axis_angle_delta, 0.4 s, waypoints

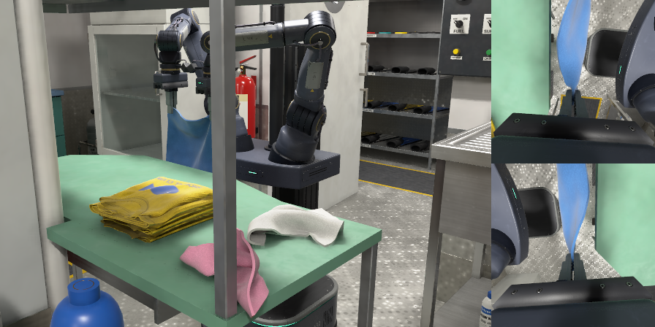R 387 -118 1010, 1 -1 -100, 100 0 1, 3. L 387 84 1010, 0 0 -100, -100 0 0, 4. Base. Camera 1480 1181 1267, -72 -64 -26, -66 75 0

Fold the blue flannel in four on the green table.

right position: 2.5 -1.1 -0.8; rotation: 0.09 -0.97 0.23 1.6; gripper: 0.0
left position: 2.7 0.5 -0.9; rotation: -0.12 -0.93 0.33 2.4; gripper: 0.0
base: 0.0 0.0 0.0
